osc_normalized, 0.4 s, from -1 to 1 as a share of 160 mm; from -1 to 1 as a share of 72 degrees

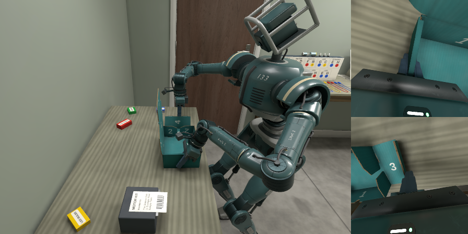R 386 -217 78, 0 5 -100, -22 -97 -5, 0. L 476 103 22, 48 -9 -87, -22 -97 -2, 10. Base. Camera 683 750 635, -24 -84 -49, -97 26 2

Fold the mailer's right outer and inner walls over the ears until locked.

[0.010, 0.029, 0.007, 0.000, 0.000, 0.000, 1.00, 0.000, 0.000, 0.000, 0.000, 0.000, 0.000, 0.85, 0.000, 0.000, 0.000]
